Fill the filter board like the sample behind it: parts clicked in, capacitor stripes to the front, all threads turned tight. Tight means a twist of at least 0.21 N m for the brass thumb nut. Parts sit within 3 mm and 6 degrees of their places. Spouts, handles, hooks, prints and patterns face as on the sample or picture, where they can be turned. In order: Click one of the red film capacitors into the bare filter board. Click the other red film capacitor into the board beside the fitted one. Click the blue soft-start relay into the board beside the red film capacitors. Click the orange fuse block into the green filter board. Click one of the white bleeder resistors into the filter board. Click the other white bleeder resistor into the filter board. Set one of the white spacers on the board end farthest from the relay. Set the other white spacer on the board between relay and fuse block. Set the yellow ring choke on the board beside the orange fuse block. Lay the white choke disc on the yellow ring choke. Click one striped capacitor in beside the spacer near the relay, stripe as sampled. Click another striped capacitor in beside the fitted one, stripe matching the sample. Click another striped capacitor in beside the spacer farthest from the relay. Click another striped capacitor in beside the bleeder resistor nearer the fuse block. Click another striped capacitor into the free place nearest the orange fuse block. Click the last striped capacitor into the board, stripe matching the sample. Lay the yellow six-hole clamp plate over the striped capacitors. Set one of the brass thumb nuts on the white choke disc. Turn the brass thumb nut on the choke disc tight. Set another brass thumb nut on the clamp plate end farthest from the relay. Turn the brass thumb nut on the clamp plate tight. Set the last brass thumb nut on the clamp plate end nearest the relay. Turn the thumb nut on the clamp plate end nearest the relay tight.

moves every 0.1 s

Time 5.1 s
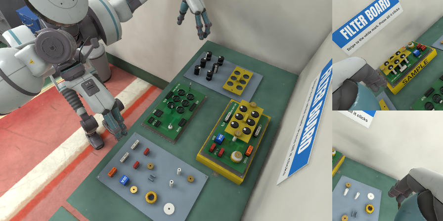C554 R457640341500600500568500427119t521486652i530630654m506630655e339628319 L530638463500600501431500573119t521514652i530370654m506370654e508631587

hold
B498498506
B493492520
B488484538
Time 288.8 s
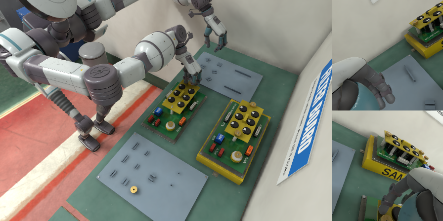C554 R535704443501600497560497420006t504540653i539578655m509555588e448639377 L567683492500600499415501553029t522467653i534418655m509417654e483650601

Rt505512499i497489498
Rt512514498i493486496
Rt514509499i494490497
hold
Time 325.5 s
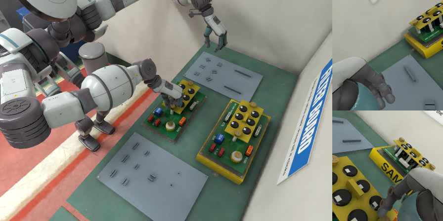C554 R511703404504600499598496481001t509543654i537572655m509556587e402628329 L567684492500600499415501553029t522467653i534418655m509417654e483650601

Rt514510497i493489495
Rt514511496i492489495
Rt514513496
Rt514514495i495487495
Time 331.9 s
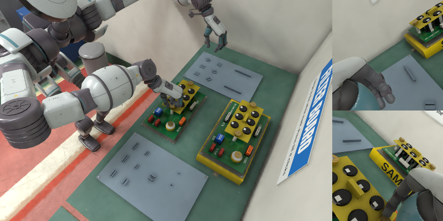C554 R511703404504600499598496481010t517537654i526577655m509556587e402628329 L567684492500600499415501553029t522467653i534418655m509417654e483650601

Rt504499500i498502500
Rt502496500i499505500
Rt500497500i501504500
Rt494499500i507501500
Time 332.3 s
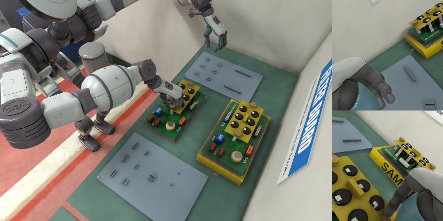C554 R511703404504600499598496481015t521534654i524581655m509556587e402628329 L567684492500600499415501553029t522467653i534418655m509417654e483650601

Rt487504500i513497500
Rt484508500i515493500
Rt488509499i510491499
Rt498510499i503490499
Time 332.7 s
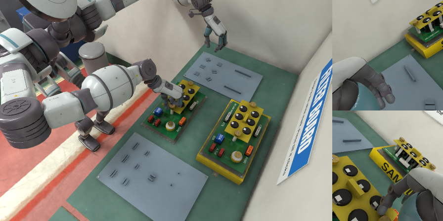C554 R511703404504600499598496481006t505539654i540576655m509556587e402628329 L567684492500600499415501553029t522467653i534418655m509417654e483650601

Rt507513499i495488497
Rt512514498i493486496
Rt513509500i493489497
Rt513509499
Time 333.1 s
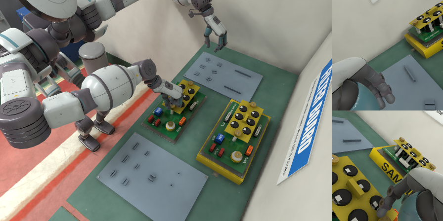C554 R511703404504600499598496481000t507544653i539572655m509556587e402628329 L567684492500600499415501553029t522467653i534418655m509417654e483650601

Rt513509498i493489495
Rt514510497i493489495
Rt515511497i493489495
Rt515512496i493488495
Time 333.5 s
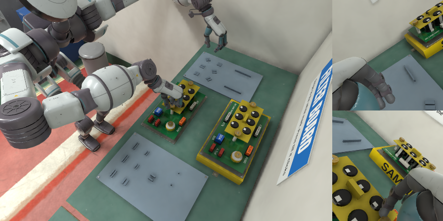C554 R511703404504600499598496481006t511539654i533576655m509556587e402628329 L567684492500600499415501553029t522467653i534418655m509417654e483650601

Rt514514496i494487495
Rt512515495i496486495
Ri498485495
Rt502500499i497501499
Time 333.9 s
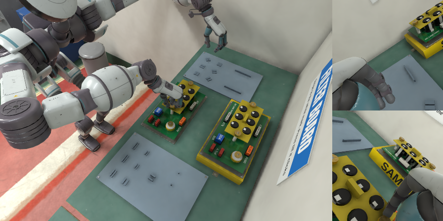C554 R511703404504600499598496481010t522537654i525578655m509556587e402628329 L567684492500600499415501553029t522467653i534418655m509417654e483650601

Rt500497500i499504500
Rt499496500i500504500
Rt496498500i505502500
Rt489501500i510499500
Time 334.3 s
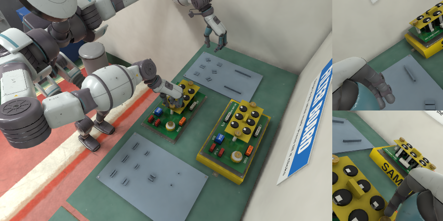C554 R511703404504600499598496481015t521533653i525582655m509556587e402628329 L567684492500600499415501553029t522467653i534418655m509417654e483650601

Rt485506500i515494500
Rt485509500i513492500
Rt494510499i506491499
Rt504512499i498489498
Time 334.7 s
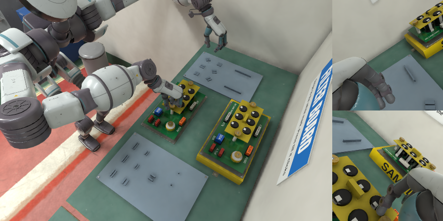C554 R511703404504600499598496481003t504541654i541574655m509556587e402628329 L567684492500600499415501553029t522467653i534418655m509417654e483650601

Rt511514498i493486496
Rt513509500
Rt513508499i494490496
Rt513508499i494490496
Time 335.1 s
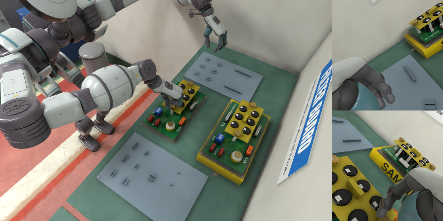C554 R511703404504600499598496481000t508544654i538571655m509556587e402628329 L567684492500600499415501553029t522467653i534418655m509417654e483650601

Rt513509498i493490496
Rt514510497i493490495
Rt514511496i493489495
Rt514513496i494488495
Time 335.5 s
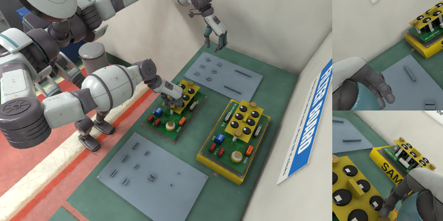C554 R511703404504600499598496481006t513539654i531575655m509556587e402628329 L567684492500600499415501553029t522467653i534418655m509417654e483650601

Rt513514495i495487495
Rt512516495i497486495
Rt505500500i496501500
Rt503498500i499503500
